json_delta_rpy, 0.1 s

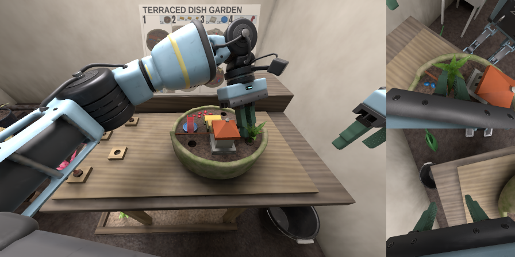R 471 -322 148, 1 -2 -100, -19 98 -2, 62. L 485 -93 132, -50 -31 -81, -54 84 1, 14. Base. Head 9 46. Camera 238 12 378, 69 11 -72, 16 -99 0

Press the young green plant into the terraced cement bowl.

{"left": {"position": {"x": -0.9, "y": -0.1, "z": -1.9}, "grip": 0.07}}
